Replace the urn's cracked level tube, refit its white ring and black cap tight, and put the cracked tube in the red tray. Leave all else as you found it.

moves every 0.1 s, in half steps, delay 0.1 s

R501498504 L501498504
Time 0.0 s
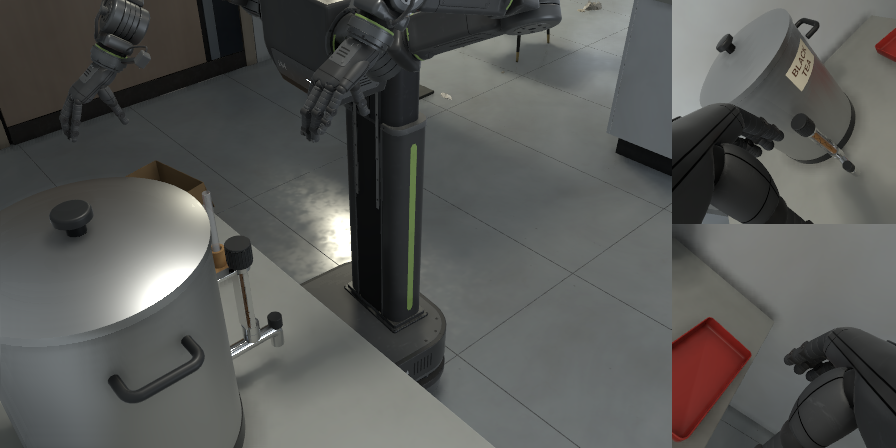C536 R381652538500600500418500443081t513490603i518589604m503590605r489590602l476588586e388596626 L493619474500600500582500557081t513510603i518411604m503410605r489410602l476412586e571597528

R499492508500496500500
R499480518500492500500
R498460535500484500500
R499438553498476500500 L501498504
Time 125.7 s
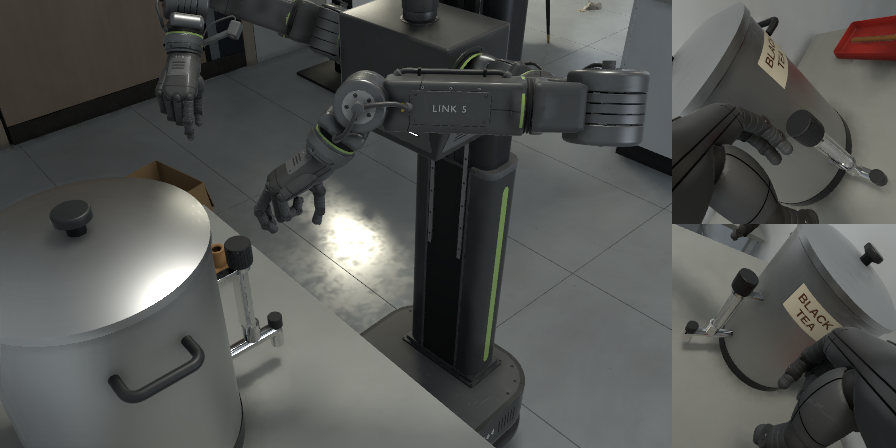C536 R434636505500600500488500401021t513516605i513563605m506536562r492534556l482532550e420605600 L479643447499600500599501515048t513491604i520430605m505431605r492466554l482467548e575602443

L527496500l500500501
hold
hold
L503498502
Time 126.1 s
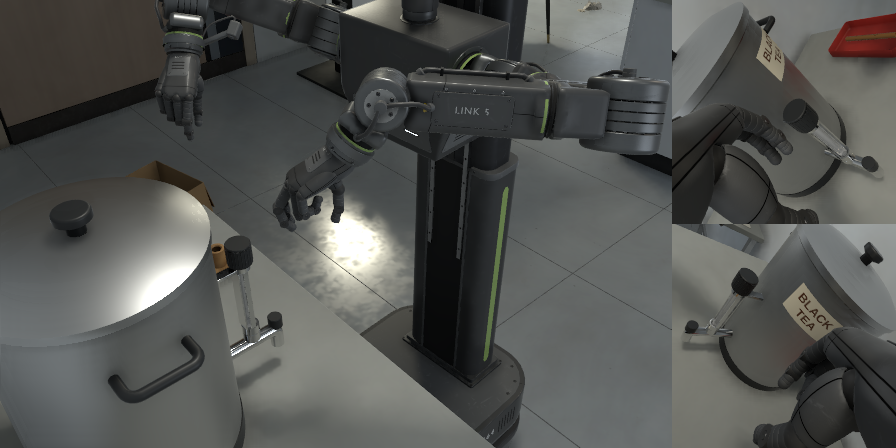C536 R434636505500600500488500401021t513516605i513563605m506536562r492534556l482532550e420605600 L484643447500600500599500514048t513491604i520430605m505431605r492467556l482467550e581605443

hold
hold
hold
hold
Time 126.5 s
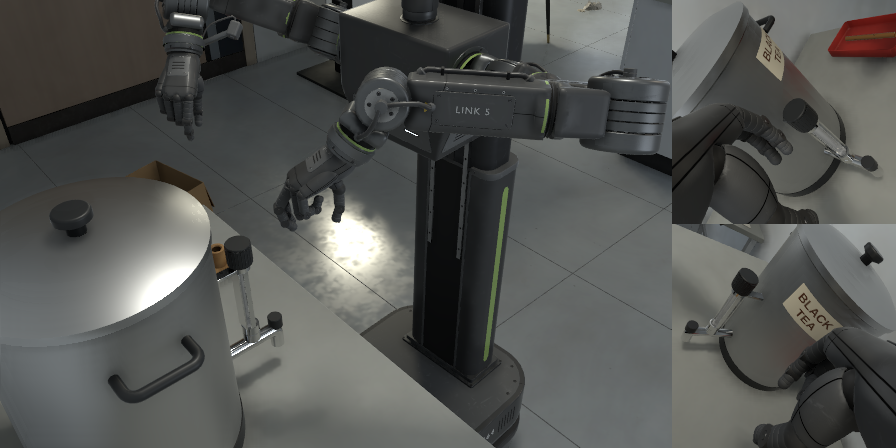C536 R434636505500600500488500401021t513516605i513563605m506536562r492534556l482532550e420605600 L484642447500600500599500514048t513491604i520430605m505431605r492467556l482467550e582605443

hold
hold
hold
hold
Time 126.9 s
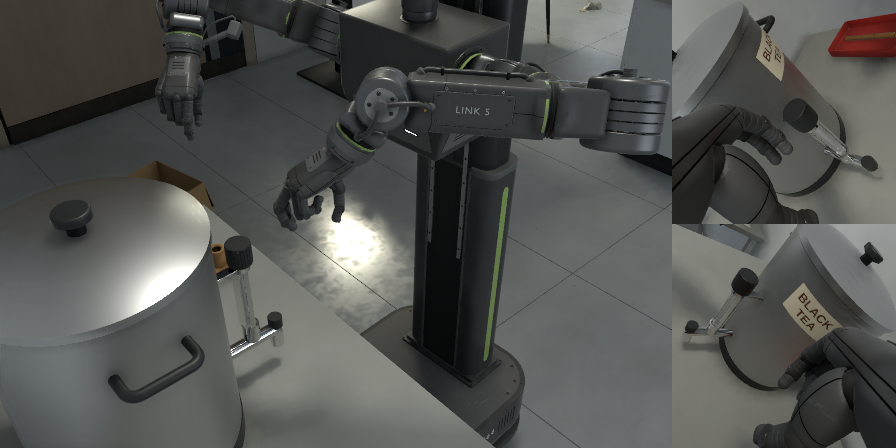C536 R434636505500600500488500401021t513516605i513563605m506536562r492534556l482532550e420605600 L484642447500600500599500514048t513491604i520430605m505431605r492467556l482467550e582605443

done
